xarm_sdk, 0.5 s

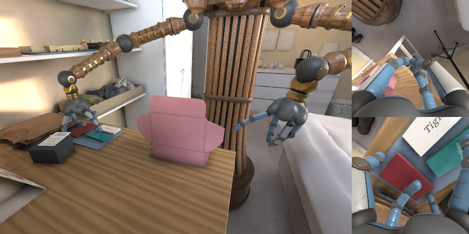R 641 -712 786, 0 3 -100, 100 -1 0, 170, tips 0 -96 179, 140 0 161, 0 94 179, 20 0 143. L 541 239 870, 3 -20 -98, -15 97 -20, 131, tips 0 10 179, 13 0 181, 0 -140 160, -13 0 181. Base. Camera 1193 98 1235, -84 -35 -42, -38 92 -1
right.set_servo_cartesian([640.7, -711.7, 786.3, -180.0, -2.0, 89.5])
right.set_gripper_position(739)
right.move_thumb(0.0, -95.8, 179.2)
right.move_index(139.8, 0.1, 160.6)
right.move_middle(0.2, 93.7, 178.8)
right.move_ring(20.3, 0.0, 142.7)
left.set_servo_cartesian([540.9, 238.7, 869.6, -168.3, 0.0, -171.3])
left.set_gripper_position(569)
left.move_thumb(0.0, 10.2, 178.6)
left.move_index(13.0, -0.5, 180.7)
left.move_middle(0.3, -140.3, 160.4)
left.move_ring(-13.0, -0.2, 180.6)
base.move(0.0, 0.0, 0.0)

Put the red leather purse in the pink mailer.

right.set_gripper_position(564)
right.move_thumb(0.0, -67.6, 177.4)
right.move_index(139.5, 0.1, 160.9)
right.move_middle(0.2, 65.5, 180.1)
right.move_ring(19.8, 0.0, 143.2)
left.set_servo_cartesian([540.8, 238.7, 869.7, -168.3, 0.0, -171.3])
left.set_gripper_position(567)
left.move_thumb(0.0, 9.7, 178.5)
left.move_index(9.6, -0.3, 179.4)
left.move_middle(0.4, -139.7, 160.2)
left.move_ring(-10.2, 0.1, 178.6)
base.move(0.1, 0.0, 0.0)
